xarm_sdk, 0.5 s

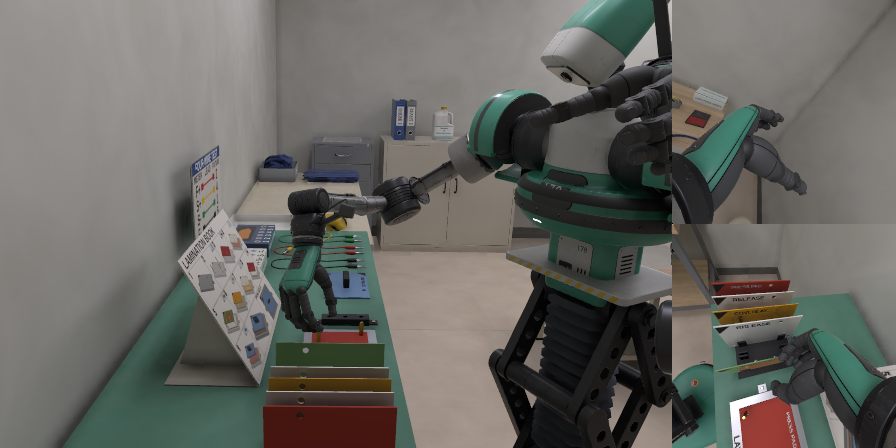R 473 -170 173, -38 17 -91, 85 45 -27, 34, tips 15 23 124, 21 71 125, 4 72 125, -12 72 122, -28 74 109. L 507 376 585, 93 -21 -29, -25 -97 -8, 96, tips 15 12 123, 21 -106 124, 4 -106 125, -13 -107 122, -28 -104 102. Base. Camera 912 710 623, -45 -85 -26, -89 46 2
right.set_servo_cartesian([472.6, -169.9, 172.7, -163.5, -18.5, 112.2])
right.set_gripper_position(299)
right.move_thumb(15.3, 22.8, 124.2)
right.move_index(20.6, 71.3, 125.0)
right.move_middle(4.5, 71.9, 125.4)
right.move_ring(-12.5, 71.8, 122.0)
right.move_little(-27.8, 74.2, 109.4)
left.set_servo_cartesian([506.6, 375.6, 585.3, -163.7, -72.5, -29.9])
left.set_gripper_position(850)
left.move_thumb(15.0, 12.0, 123.1)
left.move_index(21.1, -105.6, 124.2)
left.move_middle(4.0, -106.2, 125.3)
left.move_ring(-12.6, -106.9, 121.5)
left.move_little(-28.1, -104.4, 102.2)
base.move(0.0, 0.0, 0.0)

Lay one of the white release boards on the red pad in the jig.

right.set_servo_cartesian([490.3, -94.3, 172.6, -174.2, -16.5, 134.2])
right.set_gripper_position(302)
right.move_thumb(15.5, 22.4, 124.7)
right.move_index(20.6, 71.2, 125.1)
right.move_middle(4.5, 71.8, 125.4)
right.move_ring(-12.5, 71.6, 122.0)
right.move_little(-27.7, 74.3, 109.4)
left.set_servo_cartesian([506.7, 375.6, 585.2, -163.6, -72.5, -30.0])
base.move(0.1, 0.1, 0.0)
